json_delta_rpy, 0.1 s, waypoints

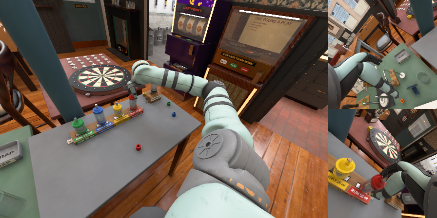R 536 -408 119, 0 -1 -100, 95 -30 0, 47, tips 13 9 105, 18 68 105, 3 69 106. L 515 204 284, 0 0 -100, -100 0 0, 81, tips 13 10 103, 18 -89 104, 3 -90 105. Base. Head -52 37. Camera 117 -70 515, 40 -63 -67, -78 -61 11

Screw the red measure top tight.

{"right": {"position": {"x": 0.0, "y": 0.0, "z": -0.2}, "rotation": {"roll": 0.2, "pitch": 0.0, "yaw": -0.3}, "grip": 0.59, "thumb": {"thumb_x": -0.3, "thumb_y": 0.1, "thumb_z": 0.0}, "index": {"index_x": 0.0, "index_y": 0.2, "index_z": 0.0}, "middle": {"middle_x": 0.0, "middle_y": 0.1, "middle_z": 0.0}}, "left": {"position": {"x": 0.3, "y": 0.5, "z": -0.2}, "rotation": {"roll": -0.1, "pitch": 0.0, "yaw": 0.0}}, "base": {"forward": 0.4, "left": 0.0, "turn_left": 0.0}}
